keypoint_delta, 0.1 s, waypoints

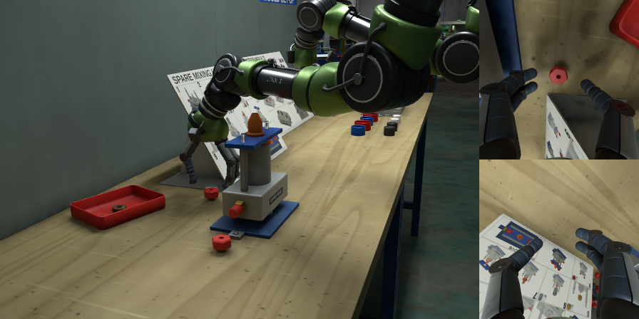R 161 191 1250, 0 100 0, 30 0 -95, 51, tips 0 -35 146, 12 33 147, -12 33 147. L -72 318 1003, 0 100 0, -92 0 40, 67, tips 0 43 145, 12 -41 146, -12 -41 146. Base. Camera 365, -1 26 96, 100 3 0

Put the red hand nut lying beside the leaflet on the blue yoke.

R500500499498499506502500498t500500500i500500500m500500500 L499503500506502498498500502t500497500i500503500m500503500 B500500500
